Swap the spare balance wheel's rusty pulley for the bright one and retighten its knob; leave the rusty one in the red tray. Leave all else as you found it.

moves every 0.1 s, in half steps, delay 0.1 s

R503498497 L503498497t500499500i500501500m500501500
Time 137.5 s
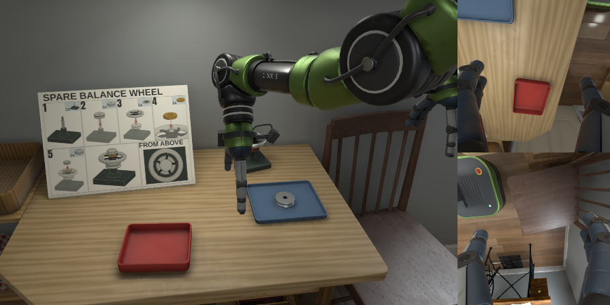C532 R625596435500600500489500599126t500425646i512574647m488574647e660513378 L506609399500600500512500401126t500575645i512426647m488426647e550524350

L503496500500506500500t500491500i500509500m500509500
L503492503500516500500t500488500i500512500m500512500
L503484508500528500500t500489500i500511500m500511500
L506478514500538500500t500489500i500511500m500511500
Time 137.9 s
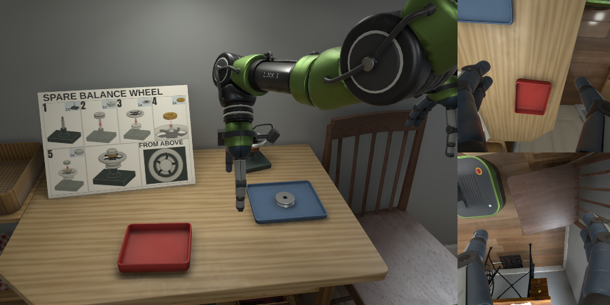C532 R625596435500600500489500599126t500425646i512574647m488574647e660513379 L506608400500600500505500400110t500564646i512437647m488437647e551524350

L509470520500546500500t500489500i500511500m500511500
L509464525501550501500t500489500i500511500m500511500
L509460528501550501500t500489500i500511500m500511500
L509458531500550500500t500489500i500511500m500511500
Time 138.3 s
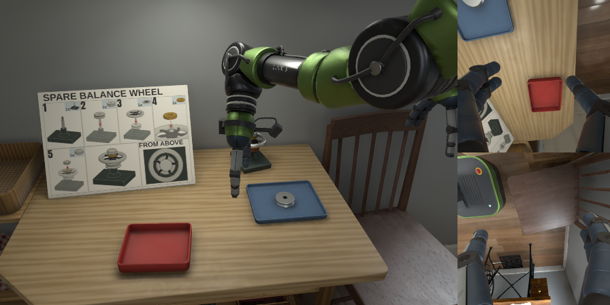C532 R625596435500600500489500599126t500425646i512574647m488574647e660513379 L507604404500600500479500402085t500552646i512450647m488450647e554525349

L509456531499550501500t500489500i500511500m500511500
L511458532499550501500t500489500i500511500m500511500
L512458531500550500500t500489500i500512500m500512500
L512458531500550500500t500497500i500503500m500503500
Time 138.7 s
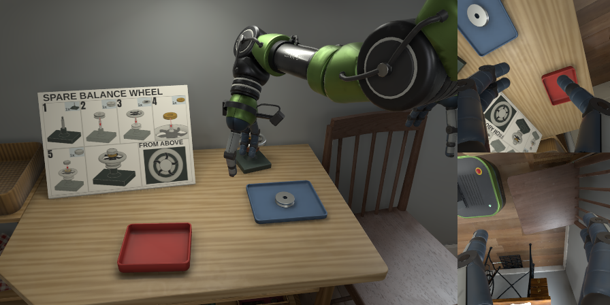C532 R625596435500600500489500599126t500425646i512574647m488574647e660513379 L508597409500600500453500412059t500539646i512462647m488462647e557526350

L511458532500550500500t500485497i500511498m500511498
L509456531501550501500t500497499i500502499m500502499
L509458531501550501500t500485497i500512498m500512498
L511458532501550501500t500500501i500501501m500501501
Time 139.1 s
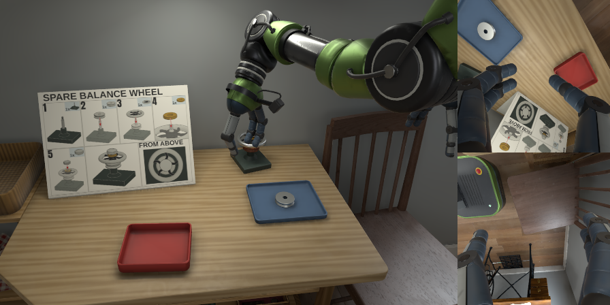C532 R625596435500600500489500599126t500425646i512574647m488574647e660513379 L509591415500600500431500428043t500530644i512470646m488470646e559527349

L511458532500550500500t500503501i500500501m500500501
L510458534500550500500
L511458532500550500500i500498500m500498500
L511458532501550501500t500501500
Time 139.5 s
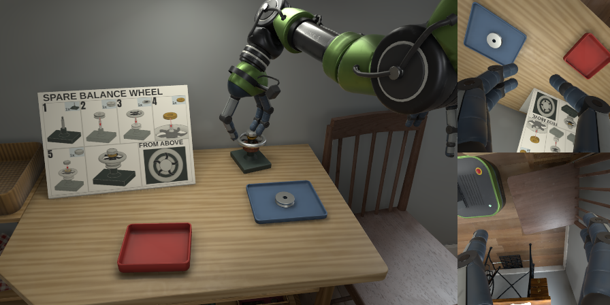C532 R625596435500600500489500599126t500425646i512574647m488574647e660513379 L511585420500600500414500450045t500532645i512470647m488470647e561527350

L511458532501550501500
L510460534501550501500
L509462531500550500500
L508466529500550500500
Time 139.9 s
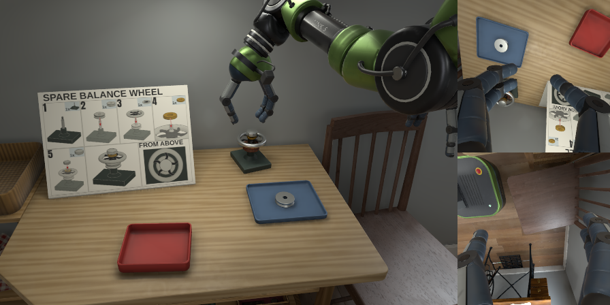C532 R625596435500600500489500599126t500425646i512574647m488574647e660513379 L512579426500600500403500475045t500532645i512469646m488469646e562527350

L508472524500548500500
L508482518501542501500
L506490511501530501500
L504494504501518501500
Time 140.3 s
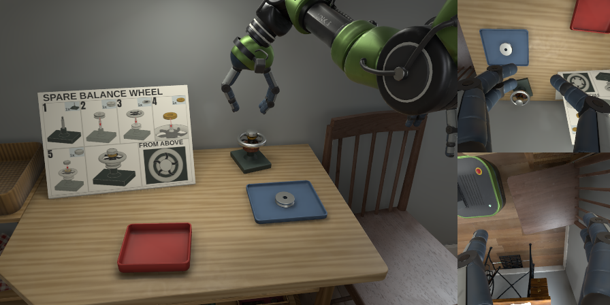C532 R625596435500600500489500599126t500425646i512574647m488574647e660513379 L513575429500600500400500499045t500532645i512469646m488469646e563528349

hold
hold
hold
hold
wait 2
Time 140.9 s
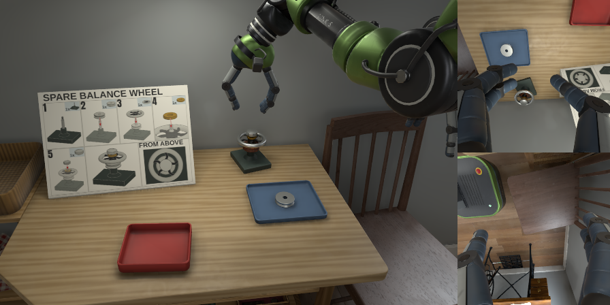C532 R625596435500600500489500599126t500425646i512574647m488574647e660513379 L513575430500600500400500502045t500532645i512469646m488469646e563528349

L506496497
hold
hold
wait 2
B500503497
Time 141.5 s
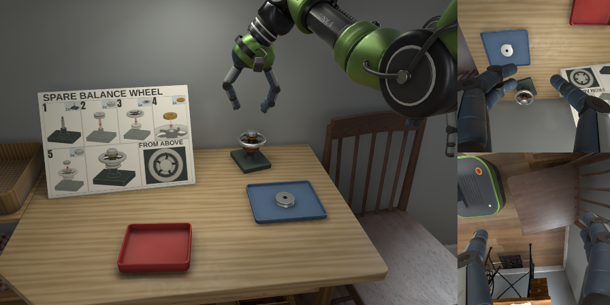C532 R625596435500600500489500599126t500425646i512574647m488574647e660513379 L513575430500600500400500502045t500532645i512469646m488469646e563528349

B502510491
B503520481
B505529472
B507538464
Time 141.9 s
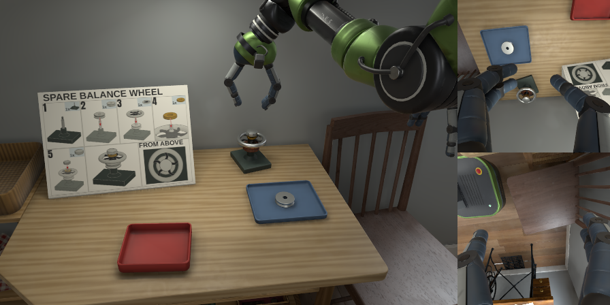C532 R626596436500600500494500600126t500425646i512574647m488574647e657513378 L514574436499600500400499507045t500532645i512469646m488469646e558528353

B509546457
B510552450
B511556446
B512559444
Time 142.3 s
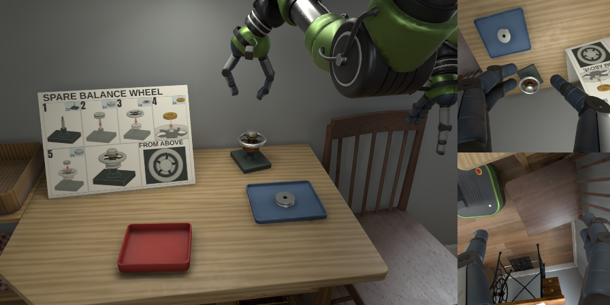C532 R624596438500600500508500600126t500425646i512574647m488574647e647513376 L512575454500600500402500521045t500532645i512469646m488469646e546528366

B512560443
B512559443
B511556445
B510552449
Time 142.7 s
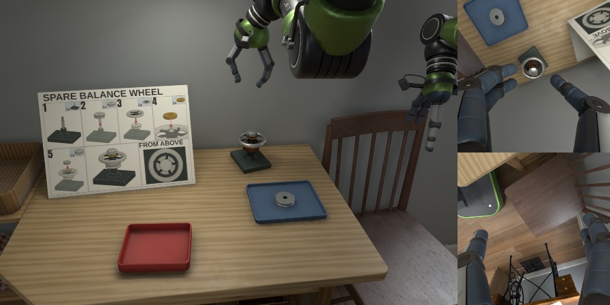C532 R622596441501600500524500597126t500425646i512574647m488574647e635513376 L515575476500600500407500537045t500532645i512469646m488469646e534528383

L504496495500500500500 B509546455
B507539462
B505531471
L504496495 B504522479
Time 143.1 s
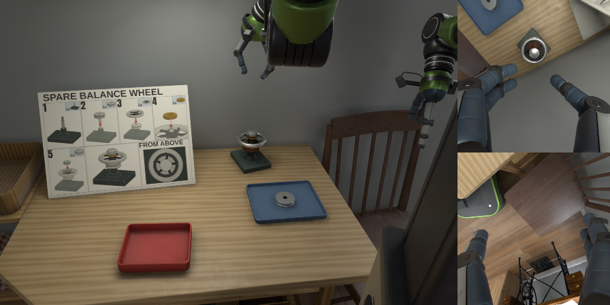C532 R622596444500600500535500594126t500425646i512574647m488574647e628513377 L520575490500600500412500548045t500532645i512469646m488469646e528528395

B502512489
hold
hold
hold
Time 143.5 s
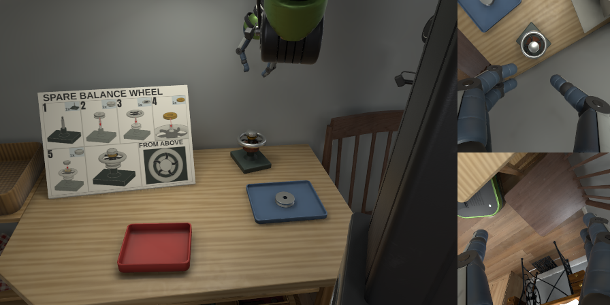C532 R622596444500600500537500593126t500425646i512574647m488574647e626513377 L521575492500600500413500549045t500532645i512469646m488469646e527528397

hold
hold
hold
R499502498 L499502498
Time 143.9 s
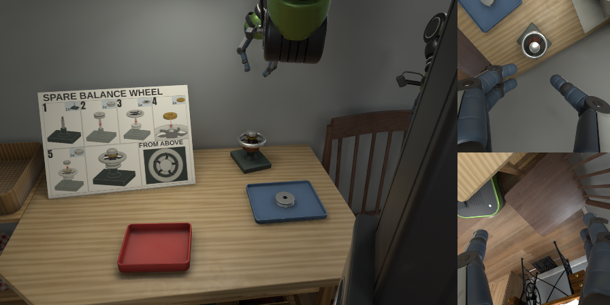C532 R622596444500600500537500593126t500425646i512574647m488574647e626513378 L521575492500600500413500549045t500532645i512469646m488469646e526528397

R501512496e501508504 L501510496e501512504
R503528495e501526504 L503526495e501528504
R503546495e500540506 L503544495e501544504
R503560497e501544511 L503560497e501552504
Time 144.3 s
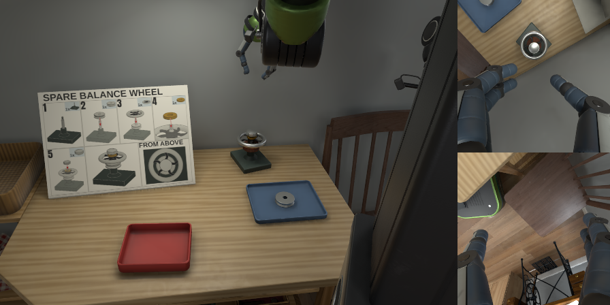C532 R622600444500600500537500593126t500425646i512574647m488574647e626516378 L521579492500600500413500549045t500532645i512469646m488469646e526532397

R501566498e501544513 L501568498e501554504
R501564498e501546511 L500564500e501554504
R501558496e500550506 L501558498e501554504
R502554494e501552504 L501552496e501554504
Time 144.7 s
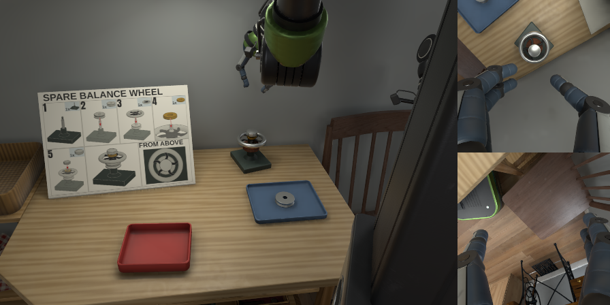C532 R622611444500600500537500593126t500425646i512574647m488574647e626524379 L521589492500600500413500549045t500532645i512469646m488469646e526541397

R502552494e501552504 L501552496e501554504
R501552496e500550506 L501552496e501554504
R501554496e500550506 L501554498e501554504
R501554498e500550506 L501554498e501554504
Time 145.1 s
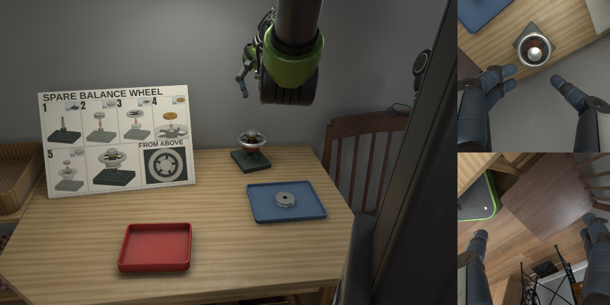C532 R622619444500600500537500593126t500425646i512574647m488574647e626533379 L521598492500600500413500549045t500532645i512469646m488469646e526550397

R501548496e500556500 L501548498e501554504
R501534496e501552498 L501534496e501548504
hold
hold
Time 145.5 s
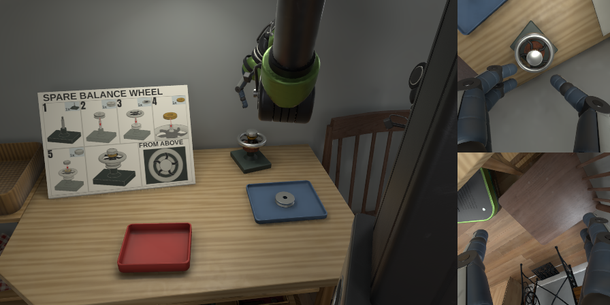C532 R622626444500600500537500593126t500425646i512574647m488574647e626542378 L521605492500600500413500549045t500532645i512469646m488469646e526558397

hold
hold
L501500498
hold
hold
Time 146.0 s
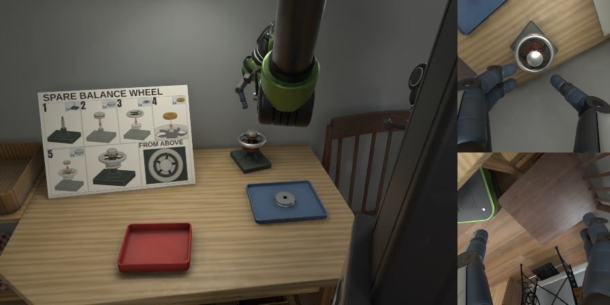C532 R622626444500600500537500593126t500425646i512574647m488574647e626543378 L521605492500600500413500549045t500532645i512469646m488469646e526558397

L501508498
L499520498
L495542497
L493560496
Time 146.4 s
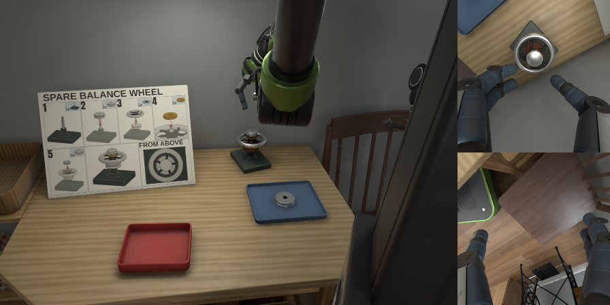C532 R622626444500600500537500593126t500425646i512574647m488574647e626543378 L521607492500600500413500549045t500532645i512469646m488469646e526558397

L493574496
L495580497
L497572497
L499560498t500496500i500504500m500504500
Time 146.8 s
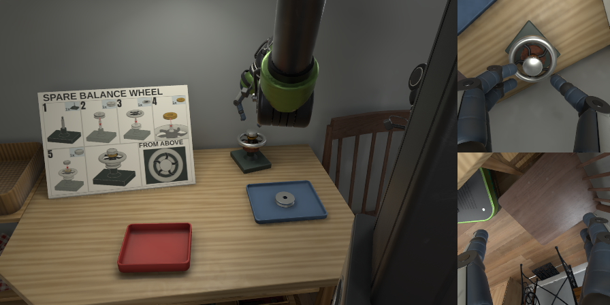C532 R622626444500600500537500593126t500425646i512574647m488574647e626543378 L519618492500600500413500549045t500532645i512469646m488469646e526558397

L501540498t500488500i500512500m500512500
L501524496
L501512496t500488500i500512500m500512500
Lt500497498i500503498m500503498
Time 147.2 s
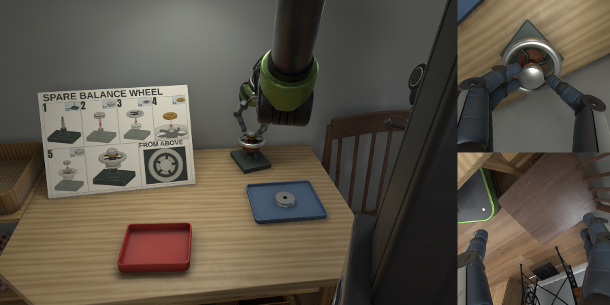C532 R622626444500600500537500593126t500425646i512574647m488574647e626543378 L519625492500600500413500549029t500523646i512476647m488476647e526558398

Lt500486493i500512495m500512495
Lt500475486i500520491m500520491
Lt500473487i500521492m500521492
L501500498t500473487i500523492m500523492
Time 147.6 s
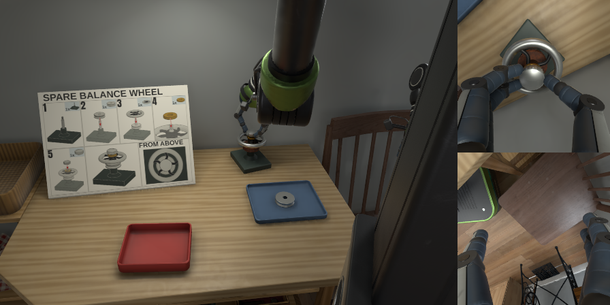C532 R622626444500600500537500593126t500425646i512574647m488574647e626543378 L519626492500600500413500549026t500521643i512478645m488478645e526558398

L501500498500494500500
L501500496500468500500t500474488
L499500496500438500500
L499500496500414500500
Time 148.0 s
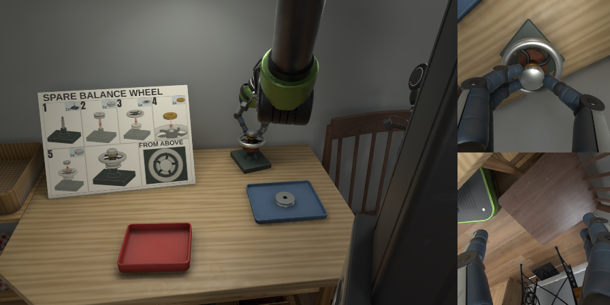C532 R622626443500600500537500593126t500425646i512574647m488574647e626543378 L519626492501600500409501542026t500521643i512478646m488478646e526556400

L499500496499402502500
L501500496499396502500
L501500496499392502500t500480491i500518494m500517494
L501500496499380502500t500493498i500506499m500506499
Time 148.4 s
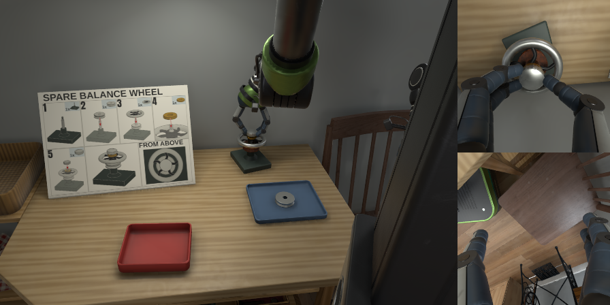C532 R622626444500600500537500593126t500425646i512574647m488574647e626543378 L519626492501600500400501492026t500521643i512478646m488478646e527549410

L502498494499382502500t500501500i500499500m500499500
L501498496499448502500t500501500i500498500m500497500
L499498498498530501500t500502500i500496500m500496500
L501498498498600501500t500503500i500496500m500495500
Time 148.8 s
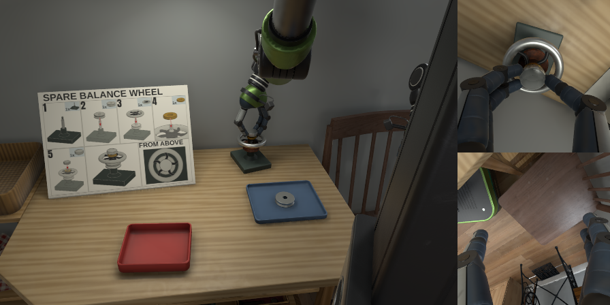C532 R622626444500600500537500593126t500425646i512574647m488574647e626543378 L519626492500600501415501447030t500524644i512476646m488476646e527543418

L501494496500632500500t500511501i500489501m500490501
L499494496501644502500t500513502i500491501
L499494496501648502500t500509501
L499496498501650502500m500497500
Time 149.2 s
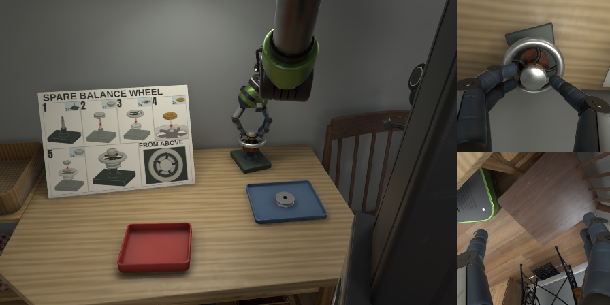C532 R622626444500600500537500593126t500425646i512574647m488574647e626543377 L520626492501600500401501512050t500535645i512467647m488468647e527555403

L500496500502650501500t500495500i500505500m500505500
L500498500504648501500t500488500i500512500m500512500
L500496500504634501500i500512500
L500496500506564502500t500488500i500512500m500512500
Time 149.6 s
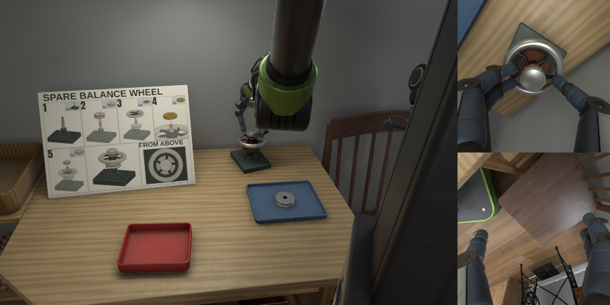C532 R622626444500600500537500593126t500425646i512574647m488574647e626543378 L520626492500600498441502581039t500529645i512472647m488473647e524561391

L498494499504478501500t500494500i500504500m500504500
L499496498502408499500t500491497i500507497m500507497
L499498498502372501500t500481492i500516494m500517494
L499498498502356501500t500471485i500523490m500524490
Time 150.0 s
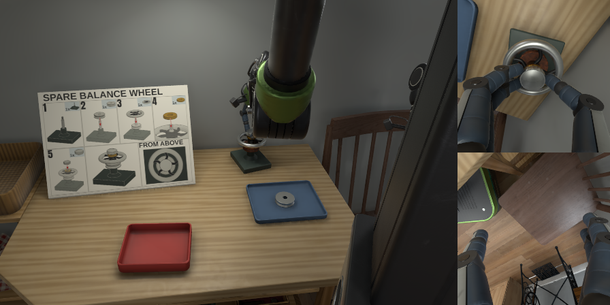C532 R622626444500600500537500593126t500425646i512574647m488574647e626543378 L520626492501600499436501577028t500523645i512478646m488478647e525560394

L499496498501352502500
L499494498501350502500t500472486i500524491m500525490
L501494498499350504500t500476489i500521492m500522492
L501494498499350504500t500490497i500509498m500509498
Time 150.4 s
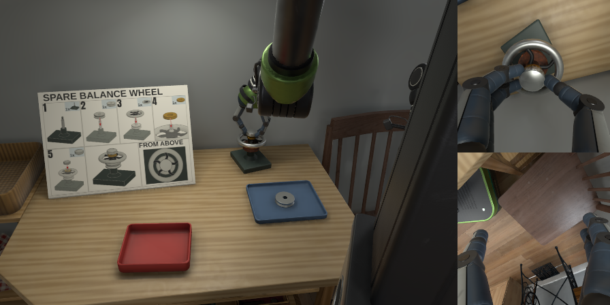C532 R622626444500600500537500593126t500425646i512574647m488574647e626543378 L519626492502600501400502507026t500521644i512479646m488478646e527552407

L501494496498356501500t500501500i500499500m500499500
L499494498498422501500t500502500i500498500m500498500
L499494498498512501500t500502500i500496500m500496500
L499496498498588501500t500503500i500496500m500496500
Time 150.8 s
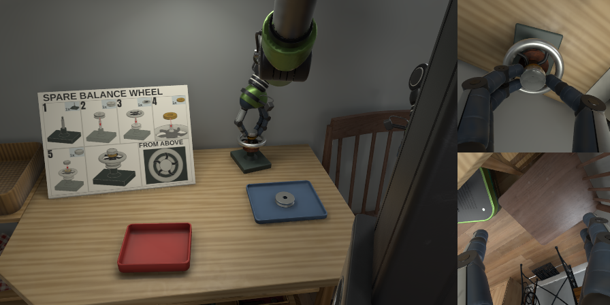C532 R622626444500600500537500593126t500425646i512574647m488574647e626543378 L519626492500600501416501446031t500524644i512477646m488476646e527543418

L501496496500628500500t500511500i500489500m500489500
L501494496500642500500t500513501
L499496496501648502500t500508501
L499496498501650502500
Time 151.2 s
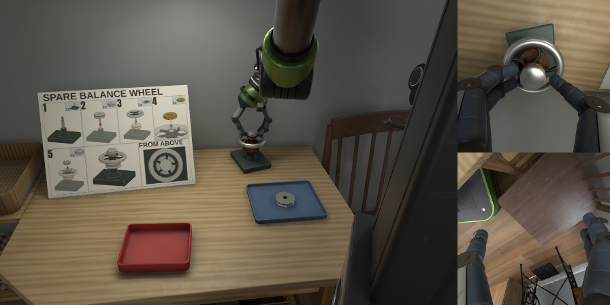C532 R622626444500600500537500593126t500425646i512574647m488574647e626543377 L520626492501600499400501508050t500535645i512467646m488467646e527554404

L501498498501650502500t500498500i500502500m500503500
L500498500504648501500t500489500i500511500m500512500
L500498500504642501500t500488500i500512500
L500496500504582499500t500488500i500512500m500512500
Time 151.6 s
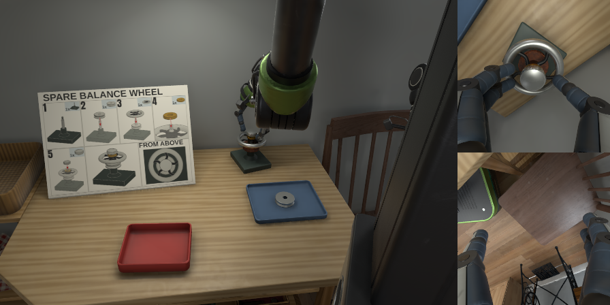C532 R622626444500600500537500593126t500425646i512574647m488574647e626543378 L520626492500600498438502579042t500531645i512471646m488472647e524561392

L500496500504496499500t500488500i500511500m500511500
L501496498502420499500t500496499i500502499m500503499
L501498498502376501500t500486494i500510496m500512495
L499498498502358501500t500475487i500519492m500520491
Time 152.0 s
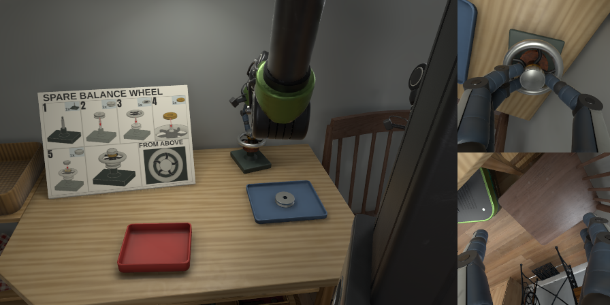C532 R622626443500600500537500593126t500425646i512574647m488574647e626543378 L520626492501600499439501579029t500524646i512478647m488477647e525560393

L499496498501350502500t500471485i500521492m500523491
L499494498501348502500t500471486i500522492m500524491
L501494498499348504500t500473487m500523491
L501494498499348504500t500487495i500511497m500512497
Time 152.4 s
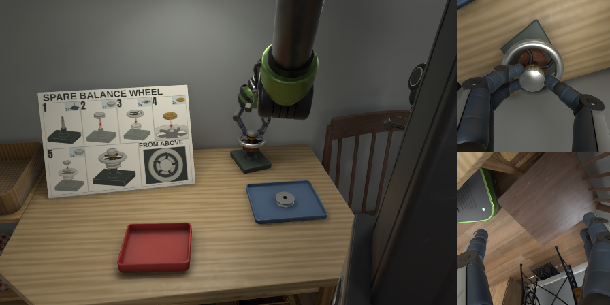C532 R622626444500600500537500593126t500425646i512574647m488574647e626543378 L519626492502600500401502511026t500521644i512479646m488478646e527552407

L501494498499350504500t500501500i500500501m500500501
L499494498499406504500t500502500i500498500m500498500
L499494498499494502500t500502500i500497500m500497500
L499496496498574499500t500502500i500496500m500496500
